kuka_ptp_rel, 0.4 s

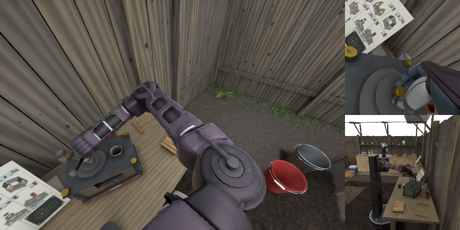R joints 86 25 -110 100 43 -53 75, 532 3 916, 2 -2 -100, 93 37 1, 16, tips 12 24 105, 20 52 106, 5 53 106, -9 36 47, -18 35 43. Torso joints 709. Base. Head -52 46. Camera 101 -65 1431, 43 -55 -72, -79 -62 0

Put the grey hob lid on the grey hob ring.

GRIP(39.0)
SET_thumb({thumb_x 0.0, thumb_y -12.8, thumb_z -0.6})
SET_index({index_x 0.1, index_y 14.3, index_z -0.8})
SET_middle({middle_x 0.0, middle_y 14.0, middle_z -0.7})
SET_ring({ring_x 0.3, ring_y -0.4, ring_z 4.3})
SET_little({little_x 0.5, little_y -2.2, little_z 2.4})
